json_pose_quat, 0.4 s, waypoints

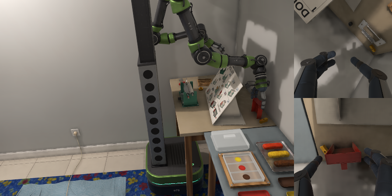R 532 -264 900, 0 0 -100, 0 100 0, 104, tips 0 -61 146, 12 59 147, -12 60 147. L 428 204 1064, 75 -24 -62, -27 74 -62, 37, tips 0 28 145, 12 -26 147, -12 -26 146. Base. Camera -43 -1403 1659, -7 86 -50, 99 1 -12
{"right": {"position": [0.532, -0.264, 0.900], "rotation": [0.000, -0.001, 1.000, 0.000], "gripper": 0.104, "thumb": [0.000, -0.061, 0.146], "index": [0.012, 0.059, 0.147], "middle": [-0.012, 0.060, 0.147]}, "left": {"position": [0.428, 0.204, 1.064], "rotation": [0.359, -0.261, 0.860, -0.251], "gripper": 0.037, "thumb": [0.000, 0.028, 0.145], "index": [0.012, -0.026, 0.147], "middle": [-0.012, -0.026, 0.146]}, "base": [0.000, 0.000, 0.000]}

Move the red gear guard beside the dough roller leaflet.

{"right": {"position": [0.532, -0.264, 0.891], "gripper": 0.102, "thumb": [0.000, -0.059, 0.146], "index": [0.012, 0.057, 0.147], "middle": [-0.012, 0.058, 0.147]}, "left": {"thumb": [0.000, 0.027, 0.145], "index": [0.012, -0.026, 0.146]}}
